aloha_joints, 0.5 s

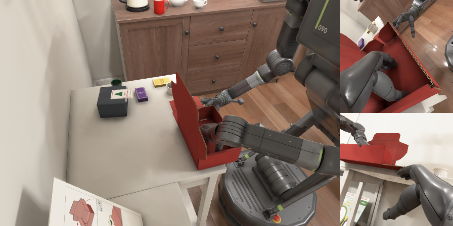R joints -6 3 13 54 134 -72 -123, 368 -168 710, 65 67 -35, 48 0 88, 96, tips 15 -12 122, 21 106 124, 4 106 125, -13 107 122, -28 105 102. L joints 44 26 -57 80 77 -65 -59, 454 58 797, 6 0 -100, 4 100 0, 72, tips 15 -3 124, 20 -90 125, 4 -91 125, -13 -93 122, -27 -91 109. Torso joints 342. Base. Camera 736 518 1444, -20 -71 -68, -96 27 0
[0.762, 0.455, -0.994, 1.392, 1.351, -1.127, -1.028, 0.75, 0.015, -0.003, 0.124, 0.020, -0.090, 0.125, 0.004, -0.091, 0.125, -0.013, -0.093, 0.122, -0.027, -0.091, 0.109, -0.102, 0.054, 0.231, 0.948, 2.347, -1.264, -2.150, 1.00, 0.015, -0.012, 0.122, 0.021, 0.106, 0.124, 0.004, 0.106, 0.125, -0.013, 0.107, 0.122, -0.028, 0.105, 0.102, 0.342, 0.000, 0.000, 0.000]

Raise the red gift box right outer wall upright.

[0.751, 0.453, -0.999, 1.375, 1.353, -1.122, -1.048, 0.77, 0.015, -0.002, 0.124, 0.021, -0.091, 0.125, 0.004, -0.091, 0.125, -0.013, -0.093, 0.122, -0.028, -0.094, 0.107, -0.140, 0.053, 0.228, 1.052, 2.334, -1.219, -2.103, 1.00, 0.015, -0.011, 0.123, 0.021, 0.105, 0.124, 0.004, 0.105, 0.125, -0.012, 0.106, 0.122, -0.028, 0.104, 0.103, 0.342, 0.000, 0.000, 0.000]
